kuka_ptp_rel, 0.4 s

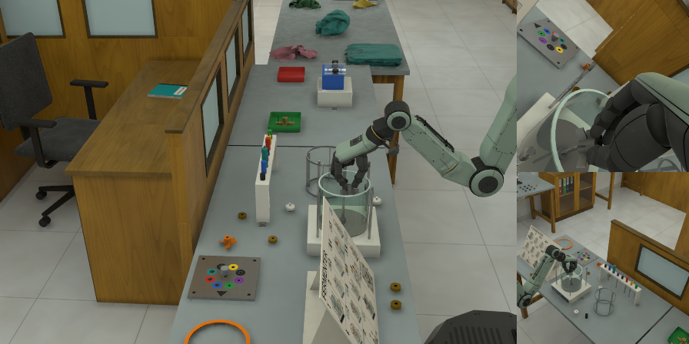R joints -8 11 123 -10 -96 0, 587 50 204, 3 -12 -99, 100 3 3, 10, tips 20 35 149, 30 64 149, 7 64 148, -14 52 67. Torso joints 679. Base. Camera 628 1682 1151, 12 -86 -49, -99 -12 -3

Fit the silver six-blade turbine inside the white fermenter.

PTP_REL {A1 -0.14, A2 -4.49, A3 -5.09, A4 -0.15, A5 9.51, A6 1.67}
GRIP(0.3)
SET_thumb({thumb_x -2.0, thumb_y 0.8, thumb_z -0.6})
SET_index({index_x 0.9, index_y 1.3, index_z 0.6})
SET_middle({middle_x 0.2, middle_y 1.7, middle_z 1.1})
